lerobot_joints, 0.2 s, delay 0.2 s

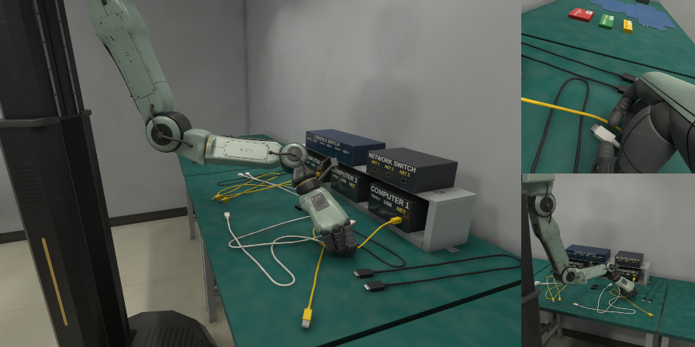R joints 11 12 72 -34 -58 92, 647 -196 805, 37 6 -93, 10 -99 -3, 13, tips 22 33 129, 23 78 130, 8 52 89, -13 48 80. Torso joints 758. Base. Camera 392 -838 1211, 6 95 -30, 100 -7 -2
{"j1.pos": 11.3, "j2.pos": 12.4, "j3.pos": 72.2, "j4.pos": -33.5, "j5.pos": -58.2, "j6.pos": 92.1, "grip.pos": 11, "thumb_x.pos": 22.1, "thumb_y.pos": 33.0, "thumb_z.pos": 128.7, "index_x.pos": 23.2, "index_y.pos": 78.1, "index_z.pos": 130.4, "middle_x.pos": 8.2, "middle_y.pos": 52.2, "middle_z.pos": 89.3, "ring_x.pos": -13.4, "ring_y.pos": 48.2, "ring_z.pos": 79.8, "t1.pos": 757.6, "forward.pos": 0.0, "left.pos": 0.0, "turn_left.pos": 0.0}

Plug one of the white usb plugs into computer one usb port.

{"j1.pos": 7.8, "j2.pos": 16.8, "j3.pos": 65.3, "j4.pos": -39.1, "j5.pos": -67.3, "j6.pos": 109.9, "grip.pos": 7, "thumb_x.pos": 22.6, "thumb_y.pos": 36.4, "thumb_z.pos": 127.8, "index_x.pos": 23.8, "index_y.pos": 75.6, "index_z.pos": 129.8, "middle_x.pos": 8.2, "middle_y.pos": 52.1, "middle_z.pos": 89.0, "ring_x.pos": -13.4, "ring_y.pos": 48.2, "ring_z.pos": 79.0, "t1.pos": 757.6, "forward.pos": -0.2, "left.pos": 0.0, "turn_left.pos": 0.0}
